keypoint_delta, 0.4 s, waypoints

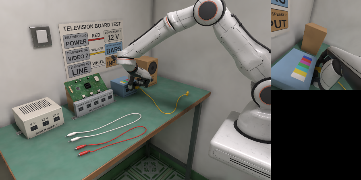R 0 473 1061, -15 96 22, 74 -5 68, 3, tips 24 50 153, 25 85 156, 10 64 89, -15 61 80, -32 59 72. Base. Camera 508, 0 41 91, 100 0 0

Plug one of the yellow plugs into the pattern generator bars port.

R506500494503500504496500498t502511495i502489495m500500500r500500500l501499501
